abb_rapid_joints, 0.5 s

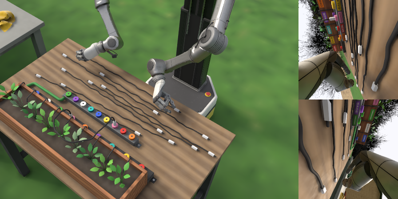R joints 44 37 -93 80 -1 -96 61, 618 -356 68, -1 -90 -44, 100 0 -3, 9, tips 16 33 134, 17 68 135, 7 47 80, -11 43 72. L joints 58 29 -113 81 19 -100 76, 616 284 66, -2 90 -44, -100 -1 3, 9, tips 16 -33 134, 17 -68 135, 7 -47 80, -11 -44 71. Torso joints 867. Base. Camera 1497 791 1340, -52 -38 -77, -61 79 2
T_ROB_R: MoveAbsJ [44.1,37.1,-92.7,80.4,-1.3,-95.7,60.8], vmax, fine, tool0;
T_ROB_R: g_MoveTo 8.9;
T_ROB_R: Set_thumb [15.6,32.6,134.4];
T_ROB_R: Set_index [16.8,68.2,135.4];
T_ROB_R: Set_middle [6.8,47.2,80.4];
T_ROB_R: Set_ring [-10.7,43.1,71.5];
T_ROB_L: MoveAbsJ [58.3,28.7,-112.8,81.2,18.8,-99.6,75.5], vmax, fine, tool0;
T_ROB_L: g_MoveTo 8.7;
T_ROB_L: Set_thumb [15.6,-32.8,134.3];
T_ROB_L: Set_index [16.5,-68.3,135.4];
T_ROB_L: Set_middle [6.8,-46.9,79.9];
T_ROB_L: Set_ring [-10.7,-43.9,71.0];
Set_torso [866.9];
Set_base [0.0,0.0,0.0];

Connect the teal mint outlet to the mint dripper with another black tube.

T_ROB_R: MoveAbsJ [44.3,36.6,-92.8,79.3,-1.0,-95.0,60.6], vmax, fine, tool0;
T_ROB_R: g_MoveTo 8.8;
T_ROB_R: Set_thumb [16.1,32.0,134.4];
T_ROB_R: Set_index [16.7,68.7,135.5];
T_ROB_R: Set_middle [6.5,46.5,80.2];
T_ROB_R: Set_ring [-10.8,43.1,71.6];
T_ROB_L: MoveAbsJ [58.3,28.4,-112.8,80.2,19.0,-98.8,75.2], vmax, fine, tool0;
T_ROB_L: g_MoveTo 9.2;
T_ROB_L: Set_thumb [15.3,-32.6,134.3];
T_ROB_L: Set_index [16.8,-68.8,135.7];
T_ROB_L: Set_middle [6.7,-47.0,80.6];
T_ROB_L: Set_ring [-10.7,-44.1,71.1];
Set_base [-49.4,-16.2,0.1];
